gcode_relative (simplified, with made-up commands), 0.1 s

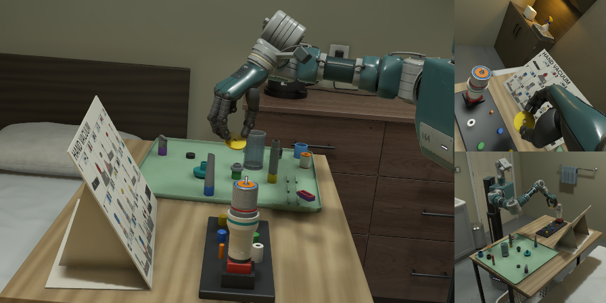R 557 6 262, -1 0 -100, 97 26 0, 29, tips 15 25 124, 23 68 125, 6 69 125, -10 42 59, -22 41 54. Base. Camera 880 1192 615, -24 -92 -31, -97 23 7

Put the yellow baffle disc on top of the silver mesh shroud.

G91 G1 X2.5 Y23.8 Z1.7 A0.1 B-0.1 C0.8 S26.0
